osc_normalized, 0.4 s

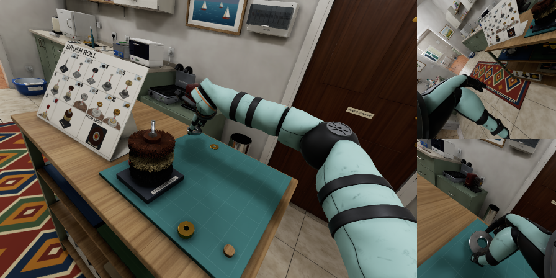R 748 -367 944, 33 18 -93, 50 -87 0, 30, tips 13 11 105, 13 70 105, 5 37 55. L 343 319 1100, 0 0 -100, -100 0 0, 81, tips 13 10 103, 18 -89 104, 3 -90 105. Base. Head -33 14. Camera 243 -51 1239, 70 -53 -48, -52 -84 17

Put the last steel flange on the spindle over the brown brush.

[-0.202, 0.376, 0.362, 0.000, 0.000, 0.000, 0.61, 0.000, 0.000, 0.000, 0.000, 0.000, 0.000, 0.000, 0.006, -0.007, 0.001, 0.002, -0.001, 0.000, 0.000, 0.000, -1.00, 0.000, 0.000, 0.000, 0.000, 0.000, 0.000, 0.000, 0.000, 0.000, 0.000, 0.000, 0.000, 0.000, 0.000]
